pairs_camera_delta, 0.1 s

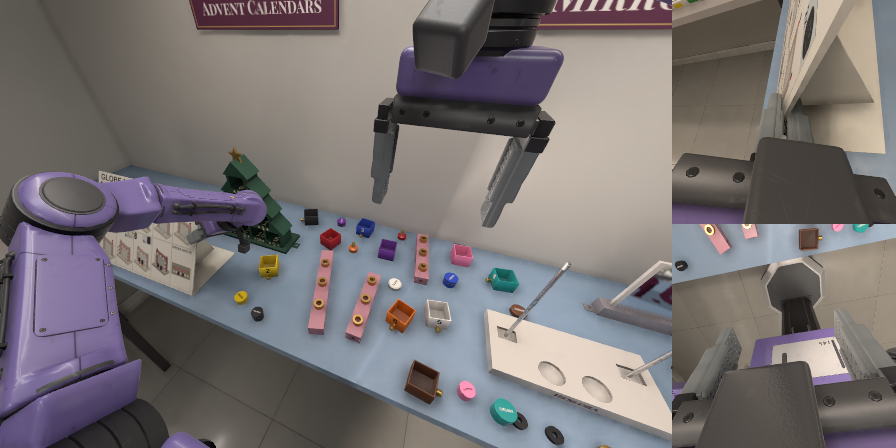R 97 -26 244, 0 78 62, 93 24 -30, 94. L -402 39 693, -86 39 33, 31 -12 94, 7. Base. Camera 1470, 0 -78 -62

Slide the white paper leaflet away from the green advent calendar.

R: position x=-1 y=+0 z=+0 rotation rx=+0.0 ry=+0.0 rz=+0.0 | L: position x=-46 y=-11 z=+15 rotation rx=+0.0 ry=+0.1 rz=+0.2 grip=-2 | base forward=+0 left=+0 turn_left=+0.0
